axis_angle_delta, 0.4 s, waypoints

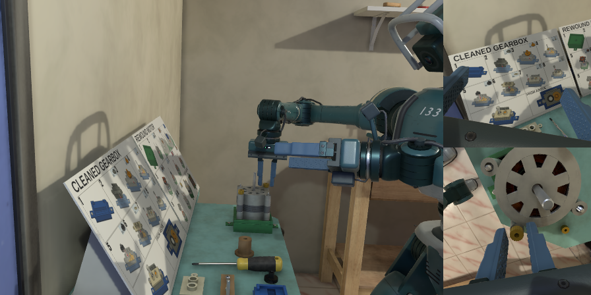R 418 -219 123, 0 0 -100, 97 -26 0, 23. L 476 220 297, 89 -45 -7, -44 -81 -38, 110. Base. Camera 670 921 453, -10 -98 -20, -99 9 4

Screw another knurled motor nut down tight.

right position: 0.0 0.0 0.0; rotation: 0.01 0.00 1.00 53.1
left position: 0.0 0.0 0.0
base: 0.0 0.0 0.0
